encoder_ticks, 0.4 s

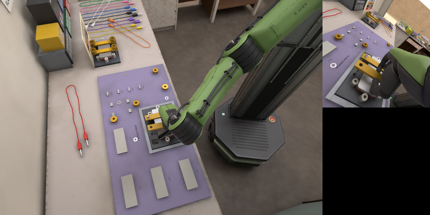R joints 36 40 41 -108 125, 390 -601 68, -1 -4 -100, -93 -37 2, 9, tips 18 30 107, 18 63 108, 7 45 62, -10 43 56. Torso joints 804. Base. Camera 703 -580 728, -51 -6 -86, -12 99 1
2460,2508,2518,815,3474,9,18,30,107,18,63,108,7,45,62,-10,43,56,804,0,0,2048

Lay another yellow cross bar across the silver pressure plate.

2450,2508,2530,819,3464,0,18,34,104,19,56,105,7,45,62,-10,43,56,804,0,0,2048
